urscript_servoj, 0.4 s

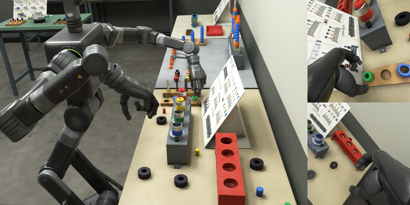R joints 135 99 -102 112 99 -86 -4, 332 -449 342, 0 0 -100, 94 34 0, 48, tips 15 15 124, 24 78 125, 6 79 126, -10 41 66, -21 39 60. L joints 62 58 -71 88 104 -58 -52, 476 259 81, 0 0 -100, -33 94 0, 52, tips 15 -13 125, 24 -80 125, 6 -80 125, -10 -40 66, -22 -40 59. Torso joints 380. Base. Camera 531 -1297 832, -16 87 -46, 99 14 -7
servoj([2.3593, 1.7341, -1.7869, 1.9635, 1.7335, -1.4935, -0.0617]) # right
rq_move(128) # right
set_thumb([0.015, 0.015, 0.124]) # right
set_index([0.024, 0.078, 0.125]) # right
set_middle([0.006, 0.079, 0.126]) # right
set_ring([-0.010, 0.041, 0.066]) # right
set_little([-0.021, 0.039, 0.060]) # right
servoj([1.0737, 1.0045, -1.2459, 1.5298, 1.8168, -1.0059, -0.9150]) # left
rq_move(117) # left
set_thumb([0.015, -0.013, 0.125]) # left
set_index([0.024, -0.080, 0.125]) # left
set_middle([0.006, -0.080, 0.125]) # left
set_ring([-0.010, -0.040, 0.066]) # left
set_little([-0.022, -0.040, 0.059]) # left
set_torso([0.380])
set_base([0.000, 0.000, 0.0000])

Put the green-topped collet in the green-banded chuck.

rq_move(127) # right
set_middle([0.006, 0.078, 0.126]) # right
set_little([-0.021, 0.039, 0.059]) # right
servoj([1.0461, 0.9945, -1.2491, 1.5149, 1.8085, -0.9807, -0.9331]) # left
rq_move(153) # left
set_thumb([0.015, -0.022, 0.125]) # left
set_index([0.024, -0.072, 0.125]) # left
set_middle([0.006, -0.072, 0.125]) # left
set_little([-0.021, -0.040, 0.059]) # left
set_base([0.000, 0.000, -0.0001])
